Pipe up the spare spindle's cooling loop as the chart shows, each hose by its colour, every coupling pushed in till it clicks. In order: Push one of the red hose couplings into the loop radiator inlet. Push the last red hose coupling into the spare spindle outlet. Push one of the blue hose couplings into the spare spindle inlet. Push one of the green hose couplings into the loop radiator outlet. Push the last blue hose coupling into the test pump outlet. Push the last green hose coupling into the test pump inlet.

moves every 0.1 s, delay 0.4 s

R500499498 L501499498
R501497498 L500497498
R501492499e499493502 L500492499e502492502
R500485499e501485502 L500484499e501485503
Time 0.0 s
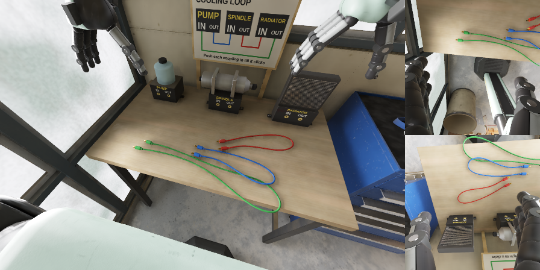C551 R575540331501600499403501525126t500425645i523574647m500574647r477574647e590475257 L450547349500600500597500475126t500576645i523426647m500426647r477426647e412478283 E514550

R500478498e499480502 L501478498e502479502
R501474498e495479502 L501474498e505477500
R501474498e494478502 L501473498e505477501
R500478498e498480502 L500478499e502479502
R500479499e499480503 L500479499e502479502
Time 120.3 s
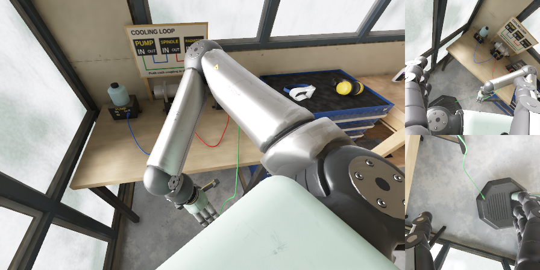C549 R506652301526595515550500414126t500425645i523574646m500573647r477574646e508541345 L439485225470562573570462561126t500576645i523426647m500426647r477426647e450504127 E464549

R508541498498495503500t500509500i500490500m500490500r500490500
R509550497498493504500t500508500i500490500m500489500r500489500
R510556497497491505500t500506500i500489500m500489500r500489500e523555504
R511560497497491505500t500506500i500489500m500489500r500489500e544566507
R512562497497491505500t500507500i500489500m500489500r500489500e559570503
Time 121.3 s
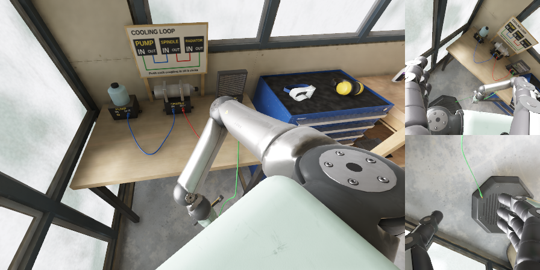C549 R513699298513599511569499428079t500446646i523544647m500543647r477544647e531587346 L439485225470562573570462561126t500576645i523426647m500426647r477426647e450504126 E464549

R509558498496491505500t500510500i500495500m500495500r500495500e519526480
R507552498496492505500t500510500i500496500r500496500e511524480
R505545499497493504500t500511500r500498500e508522480
R504538499497494503500t500502499m500497499r500497499
R504530498497496503500t500508498i500495499m500494499r500495499
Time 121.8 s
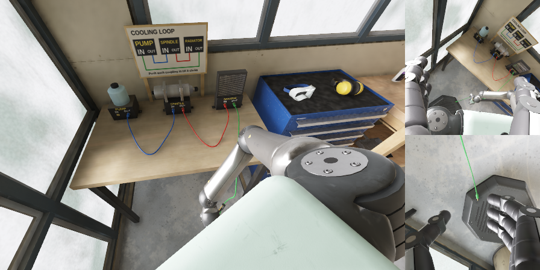C549 R519733296505600505581499441053t500459645i523531647m500530647r477529647e551607336 L439485225470562573570462561126t500576645i523426647m500426647r477426647e450504127 E464549

R502522499498497502500t500503500i500500499m500499500r500500499e502511486
R502514499499498501500t500502500i500499500r500501500e506509488
Rt500507499i500498500m500498500r500498500e505504495
R500501500t500502501i500501501m500502500r500501501
Rt500501500
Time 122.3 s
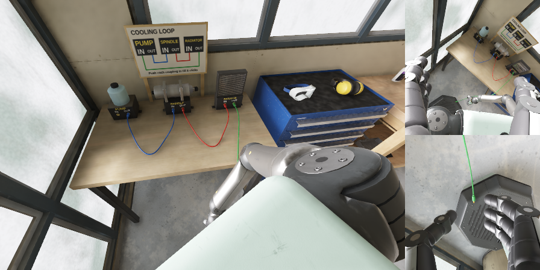C549 R521753296500600500586500449038t500469644i523525646m500525646r477525646e552616326 L439485225470562573570462561126t500576645i523426647m500426647r477426647e450504127 E464549

Rm500502500
Rt500499500
hold
R500501500 L501501499
R501505500e500505500 L501506499e500506500
R501511500e501511501 L501511499e501512500
R500516500e501516501 L501515500e501516501
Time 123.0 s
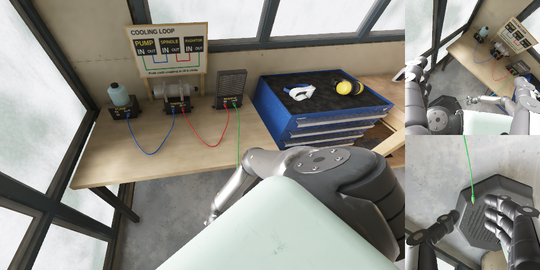C549 R521754295500600500587500450038t500471645i523526647m500527647r477526647e553618324 L439485225470562573570462561126t500576645i523426647m500426647r477426647e450504127 E464549

R500519500e500519500 L501519500e500519500
R500524500e499522498 L501524500e497523499
R500526500e498524497 L500526499e496524498
R500524499e499523498 L500524499e497523499
R500521499e500521500 L501521499e500521500
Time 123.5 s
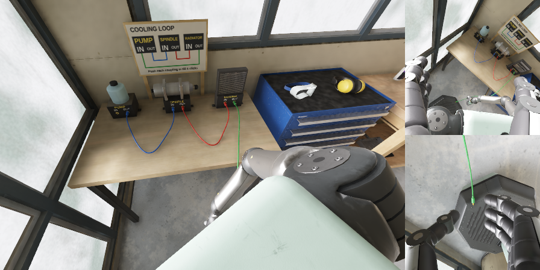C549 R521755296500600500586500450038t500471645i523526647m500527647r477526647e553619324 L439485225470562573570462561126t500576645i523426647m500426647r477426647e450505127 E464549

R500519500e501520501 L501520500e501520500
R501520500e500520500 L501520500e500521500
R501519499e500520500 L501519499e501519500
R500520499e500520500 L501520499e500520500
R500520500e500520501 L501519499e501520500
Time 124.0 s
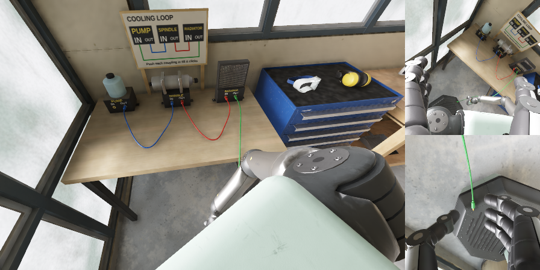C549 R521756296500600500586500450038t500471645i523526647m500527647r477526647e553620323 L439487225470562573570462561126t500576645i523426647m500426647r477426647e449506126 E464549

R500520500e500521500 L501520500e500520500
R500519500e501520501 L501519500e500520500
R500520500e501520501 L501520499e500520500
R500520500e500520500 L501520499e501521500
R500520500e500520500 L500520500e500520500
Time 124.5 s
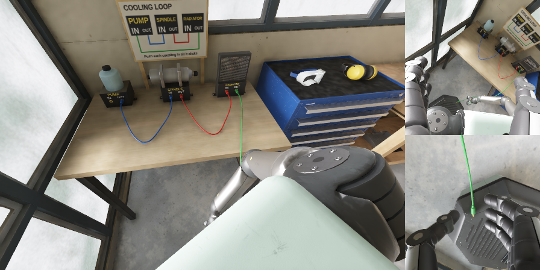C549 R521756296500600500587500450038t500471645i523526647m500527647r477526647e553620323 L439487225470562573570462561126t500576645i523426647m500426647r477426647e449506126 E464549

R500520499e500520500 L500520500e500520500
R500520500e500520500 L501520499e500520500
R500519500e501520501 L501519499e501520500
R500519500e501520501 L501519499e501520500
R501520500e500520501 L501520500e500520500
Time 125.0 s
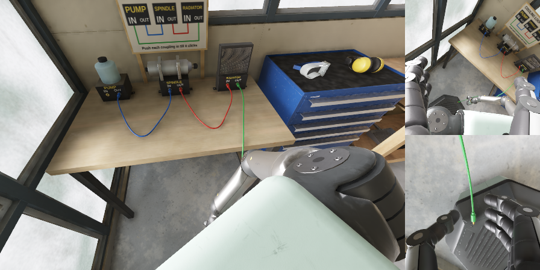C549 R521756296500600500586500450038t500471645i523526647m500527647r477526647e553620323 L439487225470562573570462561126t500576645i523426647m500426647r477426647e448506126 E464549

R500520500e500520501 L501520500e501520500
R500517500e501519502 L500517500e503519501
R500512500e503515504 L501512499e505515502
R500508500e502509503 L501507499e503509501
hold
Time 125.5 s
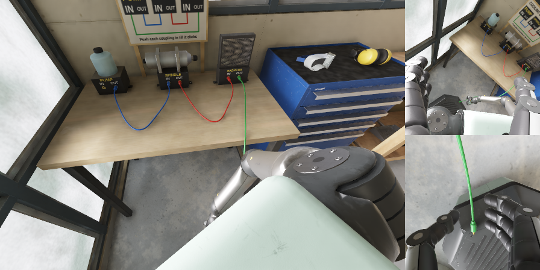C549 R521756296500600500587500450038t500471645i523526647m500527647r477526647e553620324 L439487225470562573570462561126t500576645i523426647m500426647r477426647e449506126 E464549

hold
hold
hold
R500500501
R498499507
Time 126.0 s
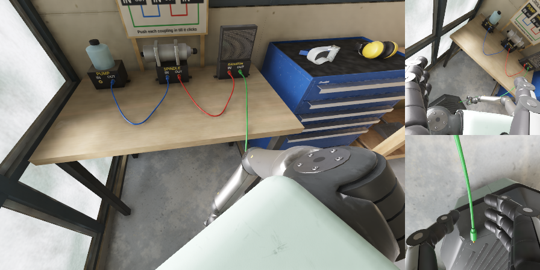C549 R521754296500600500587500450038t500471645i523526647m500527647r477526647e553617325 L439485225470562573570462561126t500576645i523426647m500426647r477426647e450504127 E464549

R494498514
R492498519
R491498521
R492498519
R494498514
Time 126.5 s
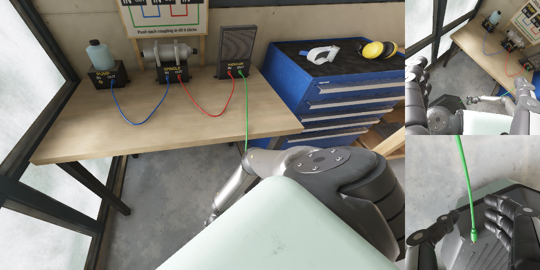C549 R520754298500600500587500450038t500471645i523526647m500527647r477526647e553617325 L439485225470562573570462561126t500576645i523426647m500426647r477426647e450504127 E464549

R498499507
R499499502
hold
hold
hold
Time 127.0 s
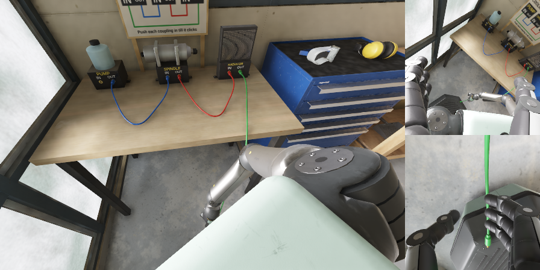C549 R516753307500600500586500450038t500471645i523526647m500527647r477526647e551615327 L439485225470562573570462561126t500576645i523426647m500426647r477426647e450504127 E464549

hold
R500500500
hold
R500500500
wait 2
R507503498502500499500
R514507496504500498500
R518511494505500497500
R517514494506500497500 L501500499
R511517496507501497500
R507519497506501496500
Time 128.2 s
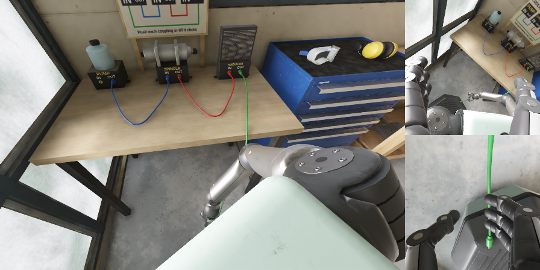C549 R518754307501600502586500450038t500471645i523526647m500527647r477526647e551616326 L439485225470562573570462561126t500576645i523426647m500426647r477426647e450504127 E464549

R503517499505500497500
R501512500504500498500
R500506500
hold
hold
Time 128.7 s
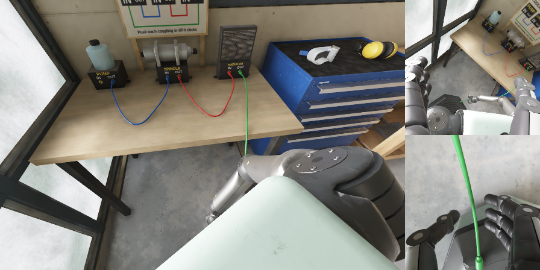C549 R525763305507599512586500449038t500471645i523526647m500527647r477526647e548623317 L439485225470562573570462561126t500576645i523426647m500426647r477426647e450504127 E464549

hold
R499499499t500501500i500497500m500498500r500498500
Rt500504500i500494500m500495500r500494500
Rm500495500
Rt500504500i500494500m500495500r500494500
Rt500504500i500494500m500495500r500494500
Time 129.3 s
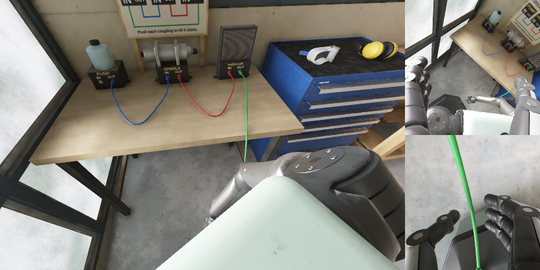C549 R525765305509598515586500449038t500471645i523526647m500527647r477526647e546625314 L439485225470562573570462561126t500576645i523426647m500426647r477426647e450504127 E464549

Rt500504500i500494500m500495500r500494500
Rt500504501i500494500m500495500r500494500
Rt500504501i500494500m500495500r500494500
Rt500505500i500494500m500495500r500494500
Rt500506500i500494500m500495500r500494500
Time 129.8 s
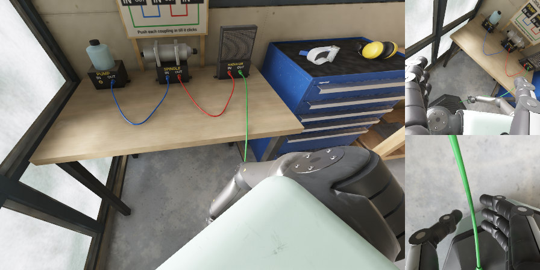C549 R524765305509599515586500449026t500476645i523518647m500520647r477518647e546625314 L439485225470562573570462561126t500576645i523426647m500426647r477426647e450504127 E464549

Rt500506500i500494500m500495500r500494500
Rt500506500i500494500m500495500r500494500
Rt500506500i500494500m500495500r500494500
Rt500506500i500493500m500495500r500493500
Rt500507499i500494499m500495500r500494499
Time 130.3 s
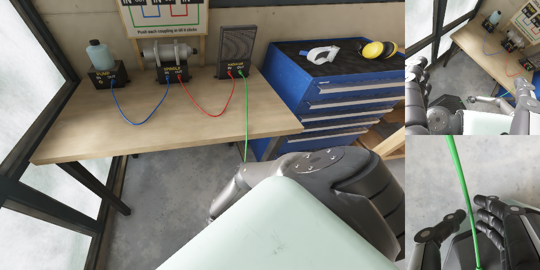C549 R524765305509599515586500449012t500483645i523509647m500513647r477510647e546625314 L439485225470562573570462561126t500576645i523426647m500426647r477426647e450504127 E464549

Rt500503499m500494500
Rm500493499
Rt500506498m500497499
Rt500510496i500495498m500497498r500494497
Rt500513495i500494497m500495497r500493497
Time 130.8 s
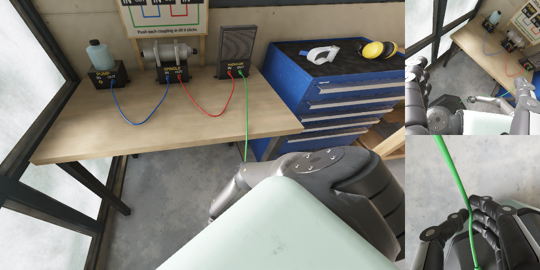C549 R524765305509599515586500449004t500486647i523503648m500507648r477505648e546625314 L439485225470562573570462561126t500576645i523426647m500426647r477426647e450504127 E464549

Rt500514494i500494497m500494497r500492496
hold
Rr500493497
hold
hold
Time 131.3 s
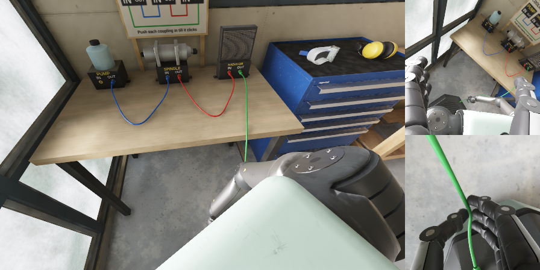C549 R524765305509599515586500449003t500486646i523501647m500507647r477503648e546625314 L439485225470562573570462561126t500576645i523426647m500426647r477426647e450504127 E464549

Ri500495498
hold
hold
hold
hold
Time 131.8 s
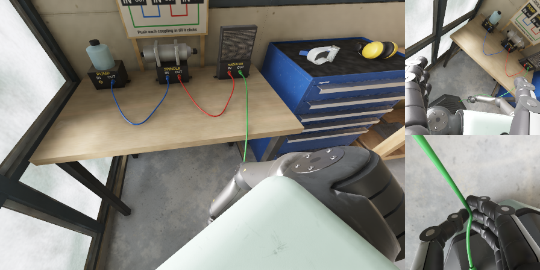C549 R524765305509598515586500449003t500486646i523500647m500507647r477502647e546625314 L439485225470562573570462561126t500576645i523426647m500426647r477426647e450504127 E464549

hold
hold
hold
hold
hold
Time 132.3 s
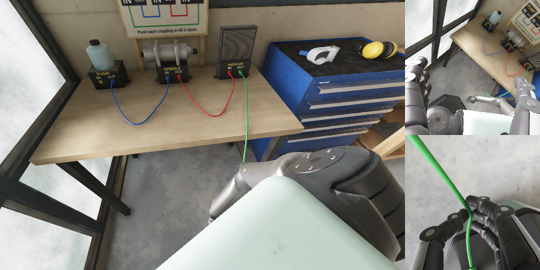C549 R524765305509599515586500449003t500486646i523500647m500507647r477502647e546625314 L439485225470562573570462561126t500576645i523426647m500426647r477426647e450504127 E464549

hold
hold
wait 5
R500498500 L501498500
R500494500e499494501 L501495500e500495500
R500490501e498489500 L501490500e499490500
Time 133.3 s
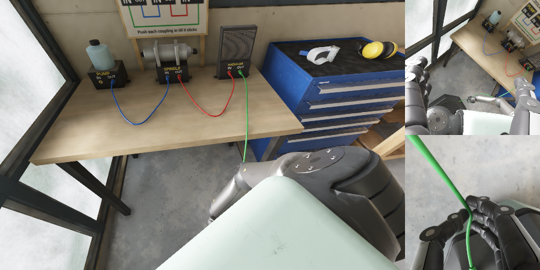C549 R524765305509598515586500449003t500486646i523499647m500507647r477502647e546625314 L439485225470562573570462561126t500576645i523426647m500426647r477426647e450504127 E464549

R500485500e499485499 L501485499e499485500
R500481500e500481500 L501480499e501481500
R500476500e501478503 L501476499e503478501
R501474500e503476505 L501474500e505477502
R501477500e502478502 L501477500e502478501
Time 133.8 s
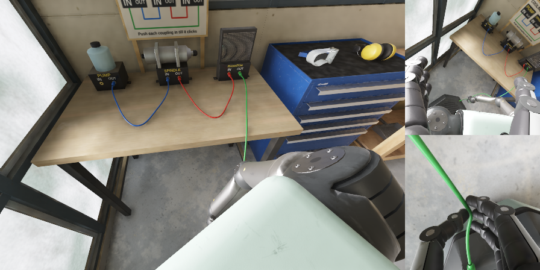C549 R524765305509599515586500449003t500486646i523499647m500507647r477502647e546624315 L439485225470562573570462561126t500576645i523426647m500426647r477426647e450504127 E464549

R500478500e501478501 L501478500e501479500
R500480499e499480499 L500480499e499480500
R500480500e500480500 L500480499e499480500
R500480500e500480500 L501480499e499481500
R501479500e500480501 L501479500e501480500
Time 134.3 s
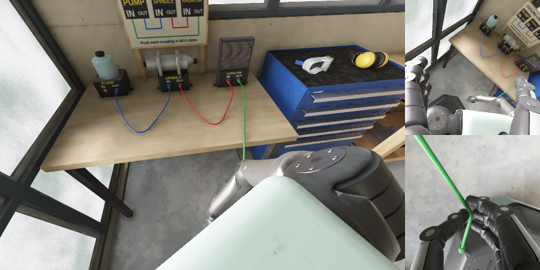C549 R524763305509599515586500449003t500487646i523500647m500507647r477502647e547623316 L439483225470562573570462561126t500576645i523426647m500426647r477426647e452503127 E464549

R500480500e500480500 L501480500e500480500
R500481500e500481499 L501481499e499481499
R500480500e500480500 L501480499e500480500
R500480500e500480500 L501480499e500480500
R501480500e500480500 L501480500e500480500
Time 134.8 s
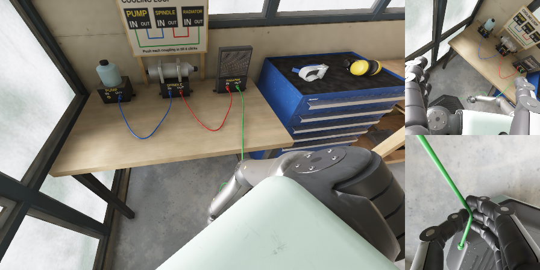C549 R524763305509598515586500449003t500487646i523500647m500507647r477502647e547623316 L439483225470562573570462561126t500576645i523426647m500426647r477426647e452503127 E464549

R500479499e500479500 L501479500e500480500
R500479500e500479500 L500479500e500480500
R500480500e500480499 L500480499e499480500
R500479500e500480500 L501479499e500480500
R500479500e500480500 L501479499e500480500
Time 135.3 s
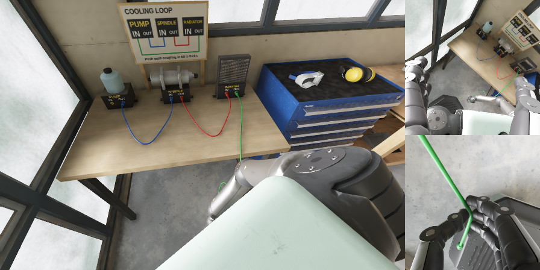C549 R524763305509599515586500449003t500487646i523500647m500507647r477502647e547623316 L439483225470562573570462561126t500576645i523426647m500426647r477426647e452503127 E464549

R501480500e500480500 L501480500e500480500
R501480500e500480500 L501480500e499480500
R500481500e499480499 L501481499e499481499
R500484500e498482496 L501484499e496482498
R500489499e497487494 L501489499e494487498
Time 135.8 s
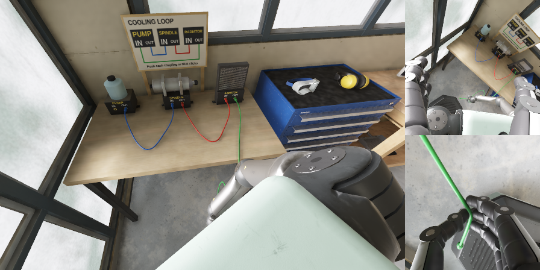C549 R524763305509598515586500449003t500487646i523500647m500507647r477502647e547623316 L439483225470562573570462561126t500576645i523426647m500426647r477426647e452503127 E464549

R500493499e499492497 L500494499e497492499
R500497499
L501499500
hold
hold
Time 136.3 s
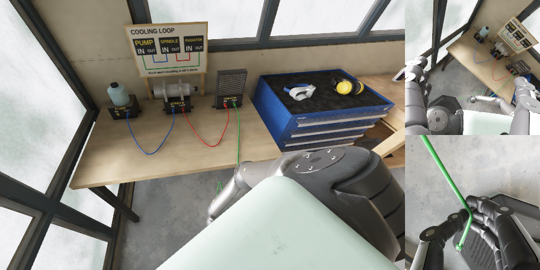C549 R524765305509598515586500449003t500487646i523500647m500507647r477502647e546625314 L439486225470562573570462561126t500576645i523426647m500426647r477426647e450504127 E464549

hold
hold
hold
hold
hold
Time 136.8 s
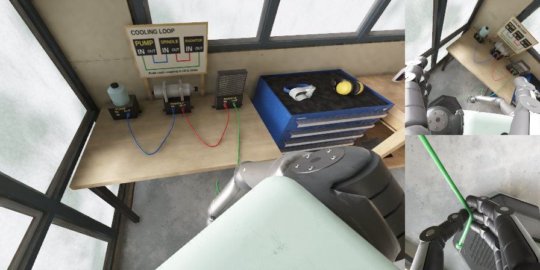C549 R524765305509599515586500449003t500487646i523500647m500507647r477502647e546624315 L439485225470562573570462561126t500576645i523426647m500426647r477426647e450504127 E464549

hold
hold
hold
hold
R499490500500502501500
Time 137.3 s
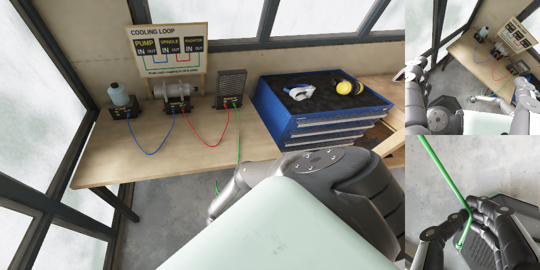C549 R524765305509599515586500449003t500487646i523500647m500507647r477502647e546624315 L439485225470562573570462561126t500576645i523426647m500426647r477426647e450504127 E464549

R496480499499505501500
R494471500498507501500
R492464499498509501500
R490457499498511502500
R488452499497512502500
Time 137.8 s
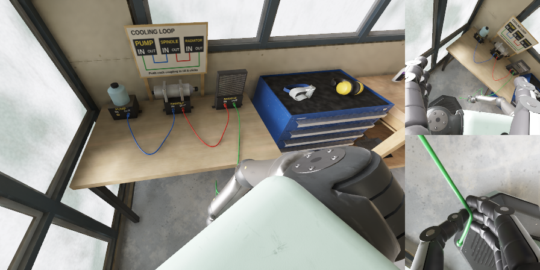C549 R524761305508599514584500446003t500487646i523500647m500507647r477502647e548622318 L439485225470562573570462561126t500576645i523426647m500426647r477426647e450504127 E464549

R488449499497512502500 L501499499
R489449499497512503500
R489450499498512503500
R489450499498513502500e511482513
R489449498498513502500
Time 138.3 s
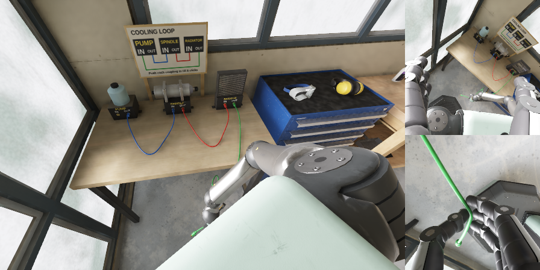C549 R518737304507599508572500430003t500487646i523500647m500507647r477502647e559611331 L439485225470562573570462561126t500576645i523426647m500426647r477426647e450504127 E464549

R488449498498512502500
R489451498498512502500
R489450498498513503500
R489450498498513503500
R489449498498512503500e490479515
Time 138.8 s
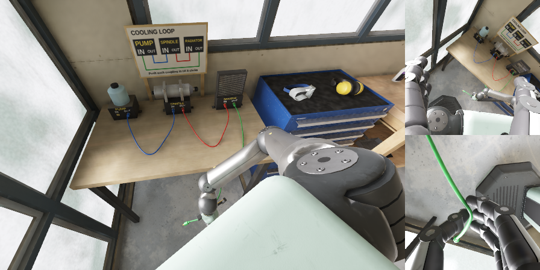C549 R512710303503600503554501416003t500487646i523500647m500508647r477501647e567602337 L439485225470562573570462561126t500576645i523426647m500426647r477426647e450504127 E464549

R488450498498512502500e480469522
R488450498498513502500e475461525
R488450498498512503500e474455522
R487450498499512503500e474451521
R483452501499512503500e472447517
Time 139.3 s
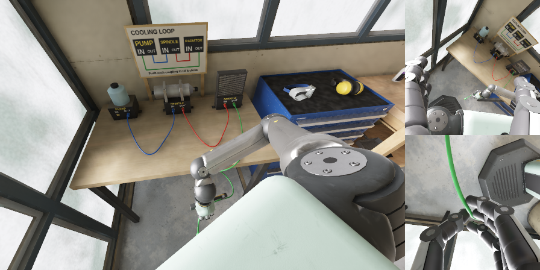C549 R505682303497600500533501406003t500487646i523499647m500508647r477496645e564591345 L439485225470562573570462561126t500576645i523426647m500426647r477426647e450504127 E464549

R479454505499512502500e472443514
R473459511499512502500e477446509
R467466515499512503500e480452503
R462476520500512503500e484467500
R460483524500512503500e486483499 Le501501499
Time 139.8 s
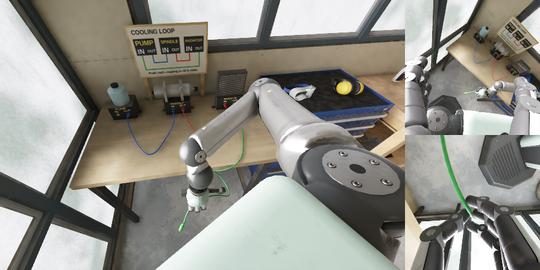C549 R497656304491600500510501401003t500487646i523499647m500508647r477496645e551563355 L439485225470562573570462561126t500576645i523426647m500426647r477426647e450504127 E464549

R459491526500512504500e487495499
R459495527500512504500e485498498
R460496528501512504500
R464498524501511503500
R469498520501509503500
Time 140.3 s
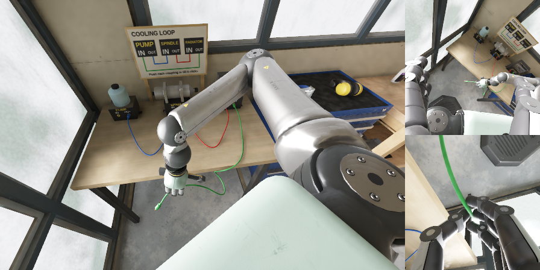C549 R476644316486599502487500401003t500487646i523499647m500508647r477496645e542549356 L439486225470562573570462560126t500576645i523426647m500426647r477426647e450504126 E464549

R475498517501507503500
R482498512501506502500
R488499509501504501500
R494499504
R499499501500501501500
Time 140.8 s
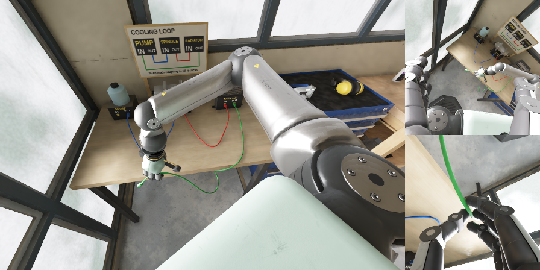C549 R457643328481598506469500405003t500487646i523499647m500508647r477496645e534548354 L439485225470562573570462561126t500576645i523426647m500426647r477426647e451504126 E464549

hold
hold
hold
hold
hold
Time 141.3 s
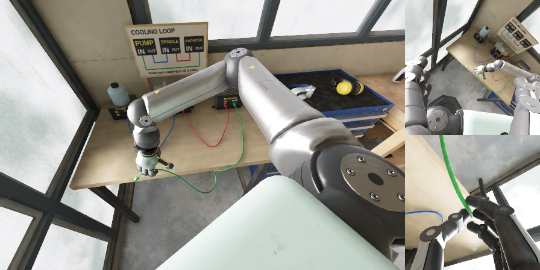C549 R454643331480598507465500406003t500487646i523499647m500508647r477496645e531549354 L439485225470562573570462561126t500576645i523426647m500426647r477426647e451504126 E464549

R502499499
hold
hold
hold
hold
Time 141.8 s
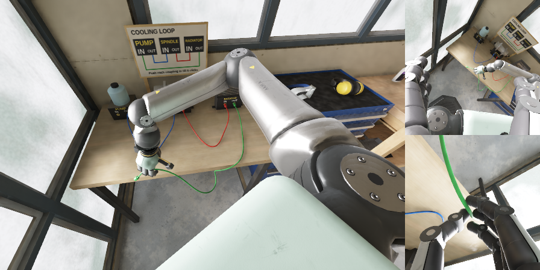C549 R454643331480598507465500406003t500487646i523499647m500508647r477496645e532549354 L439485225470562573570462561126t500576645i523426647m500426647r477426647e451504126 E464549

hold
hold
hold
hold
hold
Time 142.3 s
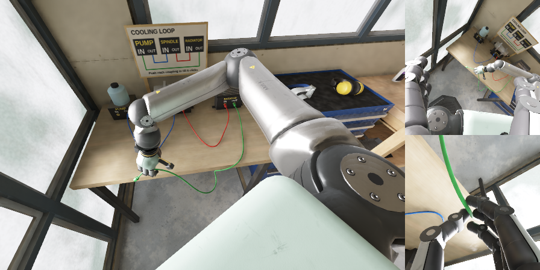C549 R454643331480598507465500406003t500487646i523499647m500508647r477496645e532549354 L439485225470562573570462561126t500576645i523426647m500426647r477426647e451504126 E464549

hold
hold
hold
hold
hold
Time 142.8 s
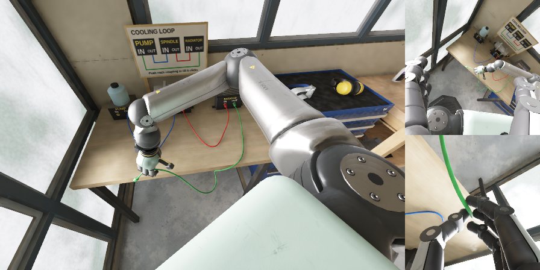C549 R454643331480598507465500406003t500487646i523499647m500508647r477496645e532549354 L439485225470562573570462561126t500576645i523426647m500426647r477426647e451504126 E464549

hold
hold
hold
B505501500
B514502500
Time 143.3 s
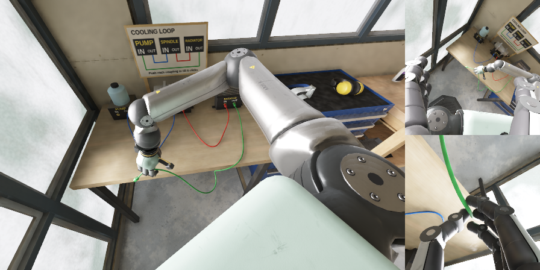C549 R454643331480598507465500406003t500487646i523499647m500508647r477496645e532549354 L439485225470562573570462561126t500576645i523426647m500426647r477426647e451504126 E464549

B524504500
B532505501
B540507501
B547508501
B553509501
